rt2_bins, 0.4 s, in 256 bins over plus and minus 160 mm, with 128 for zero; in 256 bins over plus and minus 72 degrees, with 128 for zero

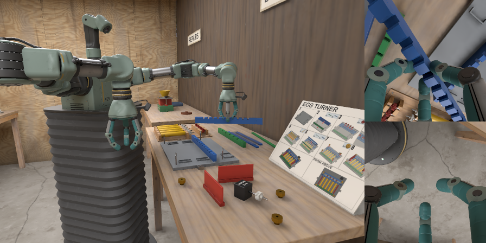R 340 -297 164, 0 0 -100, 43 -90 0, 37, tips 0 -26 146, 23 13 147, -23 13 147. L 616 242 154, 0 0 -100, 9 -100 0, 21, tips 0 15 148, 17 -11 147, -17 -11 147. Base. Camera 728 -919 387, -29 93 -21, 96 29 -2

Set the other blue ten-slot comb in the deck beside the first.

0 128 128 128 128 128 128 190 128 128 128 128 128 128 128 128 128 105 108 146 128 128 172 244 128 128 128 128 128 128 128 128 128 128 128 128
